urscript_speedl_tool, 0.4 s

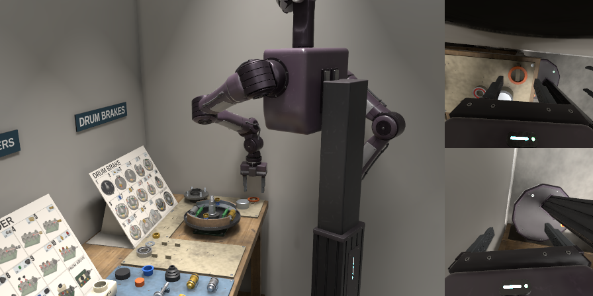R 448 775 1502, 1 100 1, 3 1 -100, 110. L 128 584 1625, 2 100 7, 97 0 -24, 66. Base. Camera 1502, 0 24 97, 100 2 0

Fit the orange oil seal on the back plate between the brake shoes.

speedl(in_tool([-0.001, 0.001, 0.000, 0.00, 0.00, 0.00]), a=5) # right
rq_move(0) # right
speedl(in_tool([0.001, -0.001, 0.004, -0.01, 0.01, 0.01]), a=5) # left
rq_move(102) # left
set_base([0.000, 0.000, 0.000])
